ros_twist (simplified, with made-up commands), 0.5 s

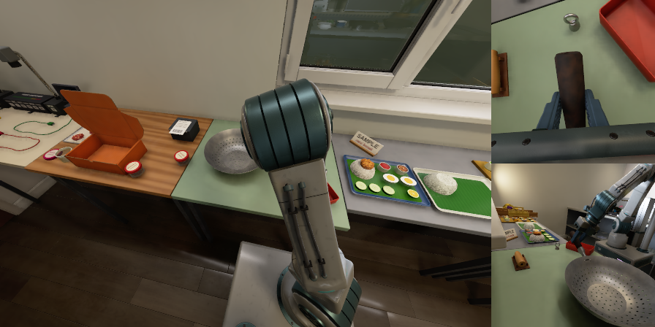R 524 70 118, 21 -42 -88, -97 1 -24, 31. Base. Camera 0 167 635, 64 14 -75, 21 -98 0

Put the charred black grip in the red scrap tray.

twist: {linear: {x: -0.016, y: -0.146, z: 0.067}, angular: {x: 0.00, y: 0.00, z: 0.00}}
gripper: {position: 0.000}
cmd_vel: {linear: {x: 0.000, y: 0.000}, angular: {z: 0.000}}
